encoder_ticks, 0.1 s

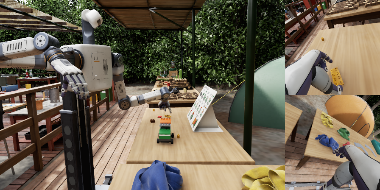R joints 82 115 -71 131 -92 61 -160, 359 -451 356, 0 0 -100, 100 0 0, 96, tips 15 -12 123, 21 106 124, 4 106 125, -13 107 122, -28 104 102. L joints -5 17 36 98 -25 -97 109, 292 642 51, 22 28 -93, 79 -61 0, 49, tips 15 -3 124, 15 -90 126, 6 -43 74, -10 -40 66, -21 -39 60. Torso joints 728. Base. Camera 967 -1036 468, -47 87 -15, 88 47 -4
2980,3357,1237,3541,1005,2743,225,96,15,-12,123,21,106,124,4,106,125,-13,107,122,-28,104,102,1996,2246,2462,3163,1767,946,3287,49,15,-3,124,15,-90,126,6,-43,74,-10,-40,66,-21,-39,60,728,0,0,2048

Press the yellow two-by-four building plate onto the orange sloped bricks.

2981,3357,1237,3541,1005,2743,224,96,15,-12,123,21,106,124,4,106,125,-13,107,122,-28,104,102,1997,2234,2457,3117,1758,992,3313,32,16,-22,123,16,-76,127,6,-43,72,-10,-41,64,-21,-40,58,728,0,0,2048
